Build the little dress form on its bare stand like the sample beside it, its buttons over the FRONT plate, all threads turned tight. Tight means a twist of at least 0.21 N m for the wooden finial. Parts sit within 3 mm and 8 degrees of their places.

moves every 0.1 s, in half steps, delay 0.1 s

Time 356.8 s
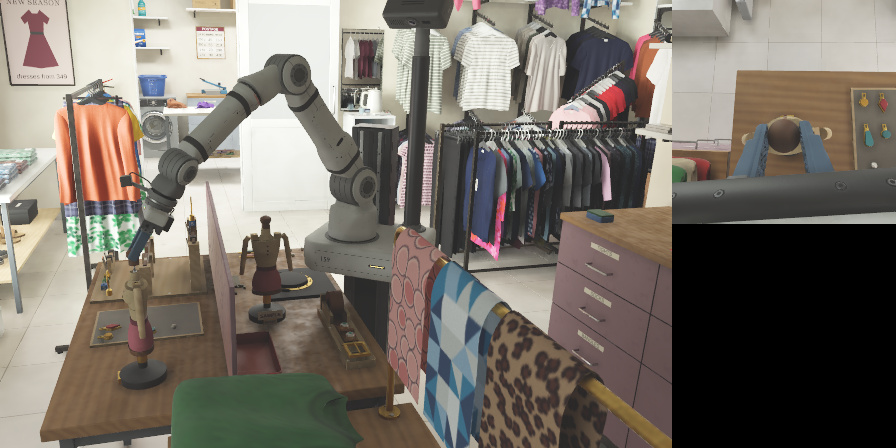C517 R383619569453587483465500594030e468519633

R501508501
hold
R500502500
hold
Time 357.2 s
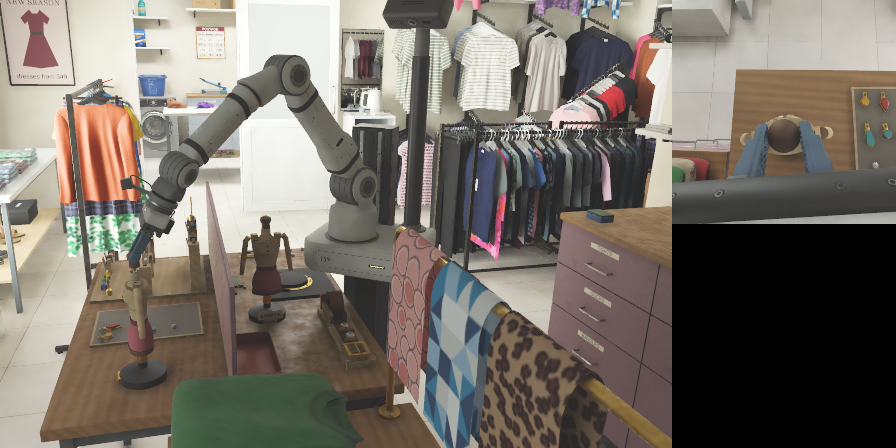C517 R384620569453587483465500594030e468519633

hold
R500502500
R500506500
R500510500
R500510500
hold
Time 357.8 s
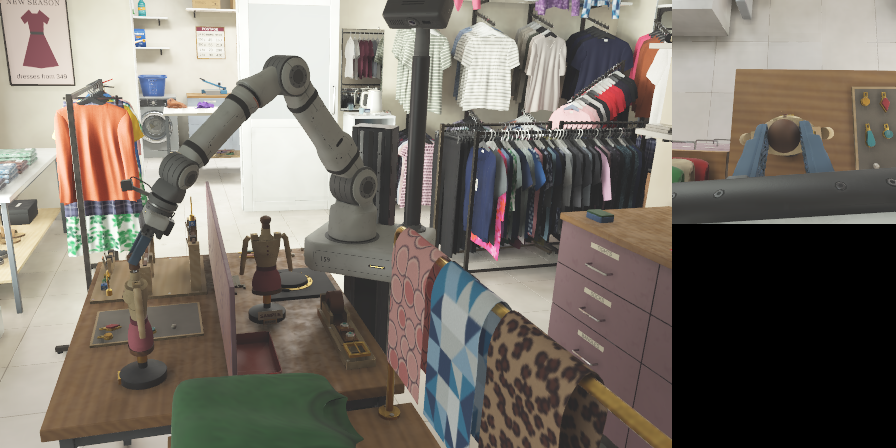C517 R383622569453587483465500594030e467519632

R500502500
hold
hold
R500502500500500500520
hold
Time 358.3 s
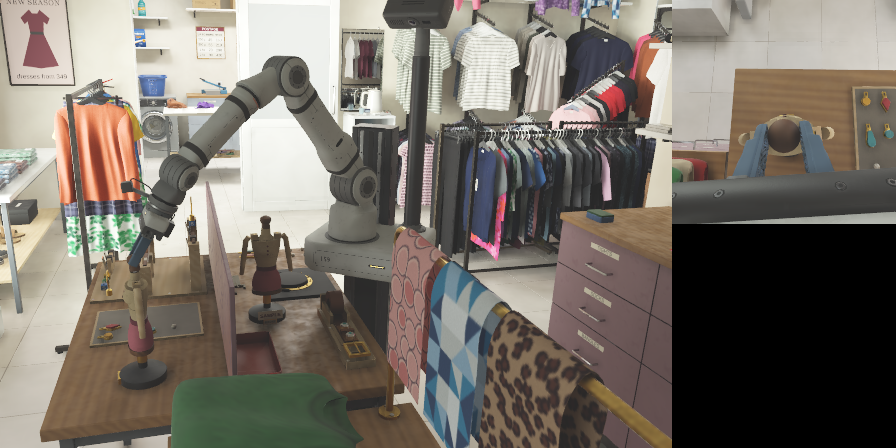C517 R383622569453587483465500594031e467520632

hold
hold
hold
hold
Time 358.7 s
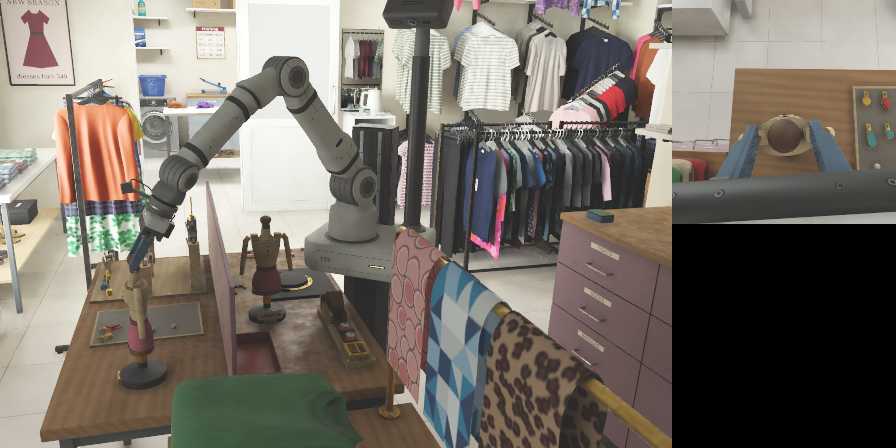C517 R383622569453587483465500594050e467520632

R499500501501502496500
R499502501507506487500
R499504501510510474500
R500504503513512463500
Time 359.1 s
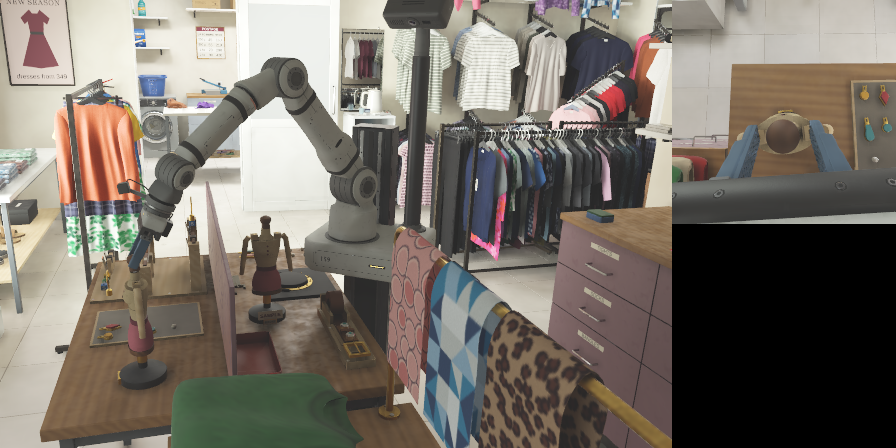C517 R383623569461591488469499595050e465522630

R503504503514506453500
R504502501515494451500
R506502500512484457500
R506502500510482468500
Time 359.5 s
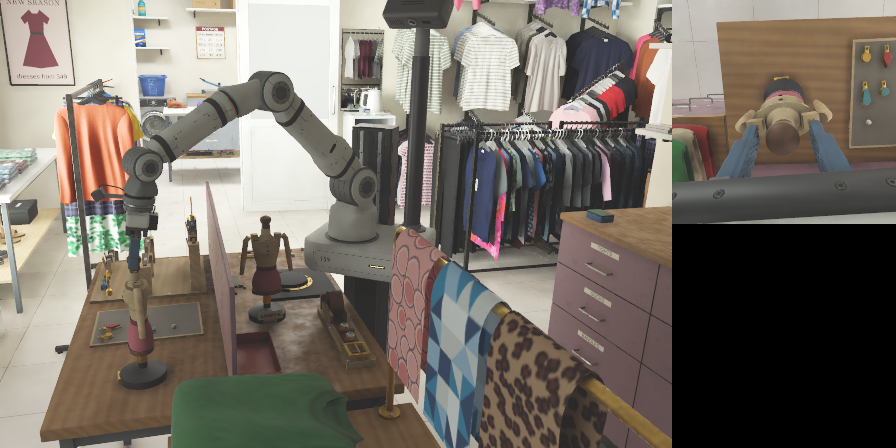C517 R384623569491600498466499594050e455531627

R504500501505486480500
hold
hold
hold
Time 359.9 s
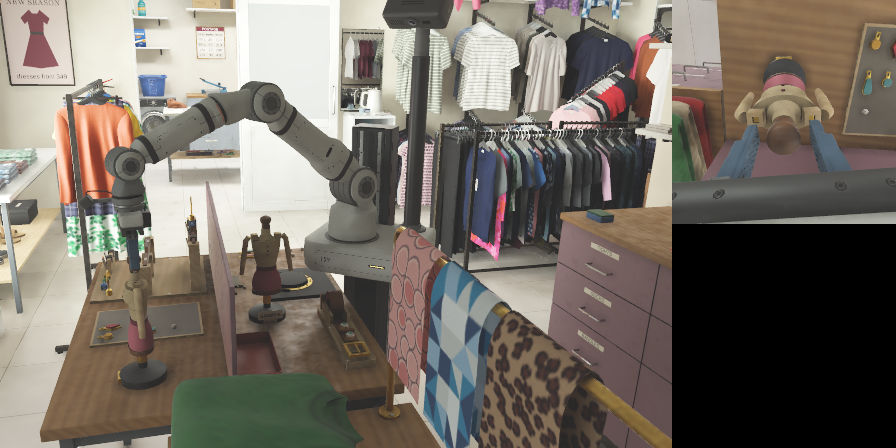C517 R385623570500600500460501592050e452535626

hold
R500500500500500500460
R503500500500500500460
R503500500500500500460
R501500501501508501460
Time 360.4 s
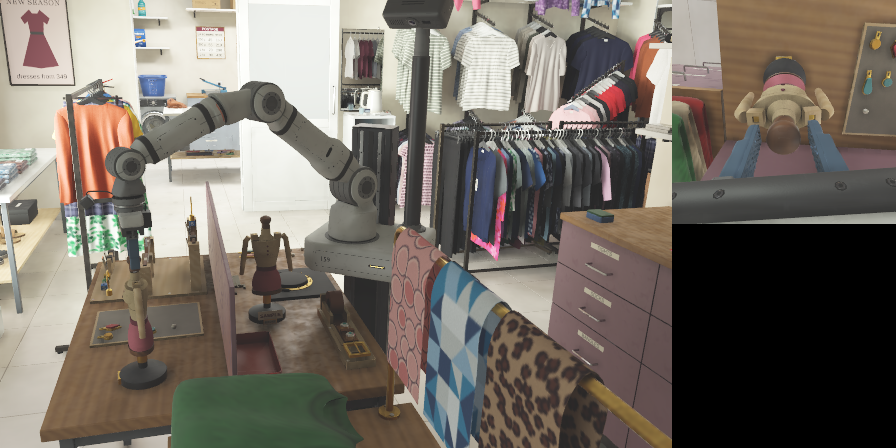C517 R385623569500600500460501592038e453535626

R500500500500550500462
R500500500500594500500
R500500500500620500500
R500500500500624500500
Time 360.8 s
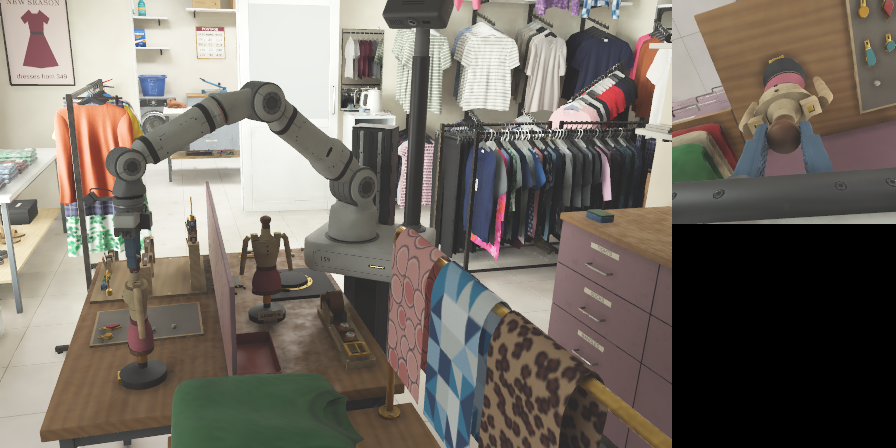C517 R385623569500600500514500599030e453535625

R499502501500626500500
R499502501500626500500
R500502503500626500500
R500502503500624500500
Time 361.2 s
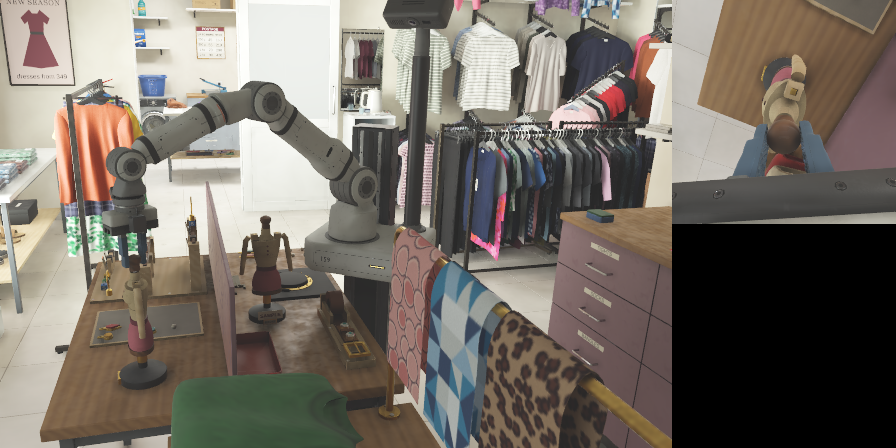C517 R385623569500600500586500551030e453535625

R500502503500624500500
R500502503500624500500
R501502501499626499500
R501502501499626499500
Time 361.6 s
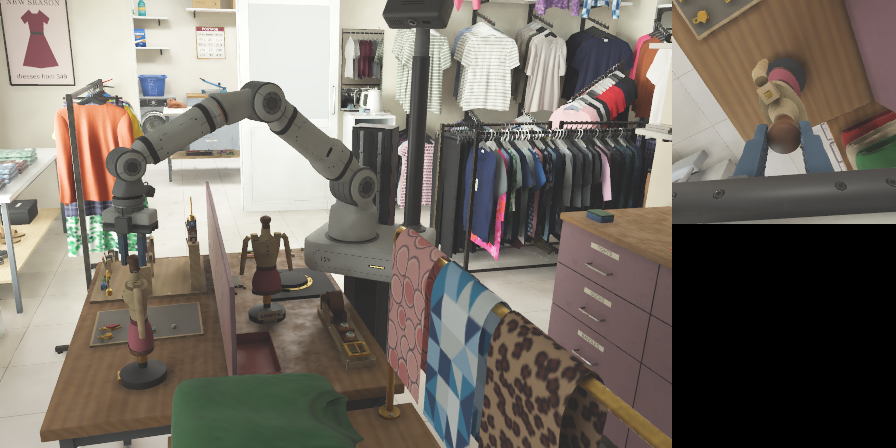C517 R385623569500600500594500466030e453535625

R501502501501626499500
R501502501500624497500
R503502503499624499500
R501502501500624500500
